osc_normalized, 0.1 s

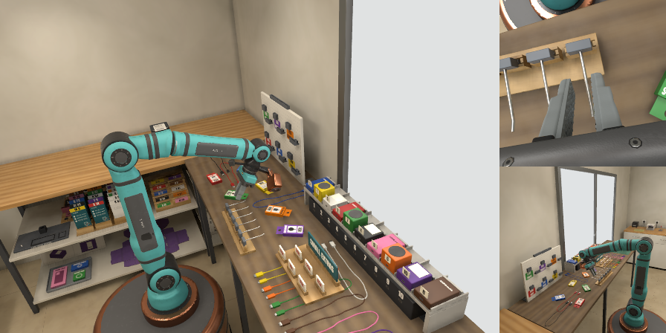R 454 23 891, -51 4 -86, 7 100 0, 19. Camera 97 -1264 1759, 28 83 -48, 92 -37 -11

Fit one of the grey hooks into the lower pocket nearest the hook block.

[-0.014, 0.001, -0.061, 0.000, 0.000, 0.000, 0.66]
